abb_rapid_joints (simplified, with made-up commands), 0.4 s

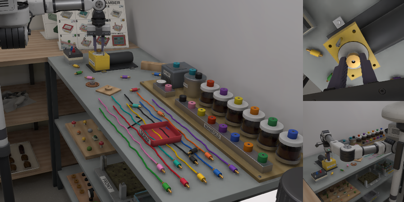R joints -74 92 87 96 87 93 -86, 720 230 99, 0 0 -100, 89 -45 0, 24. Torso joints 655. Base. Camera -174 -1436 680, 54 73 -41, 82 -58 5
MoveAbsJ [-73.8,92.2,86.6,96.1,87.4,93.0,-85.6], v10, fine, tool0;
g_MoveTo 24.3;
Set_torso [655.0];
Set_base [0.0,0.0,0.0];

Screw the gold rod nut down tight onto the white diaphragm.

MoveAbsJ [-73.7,91.4,86.1,96.1,88.1,93.7,-33.5], v10, fine, tool0;
g_MoveTo 0.4;
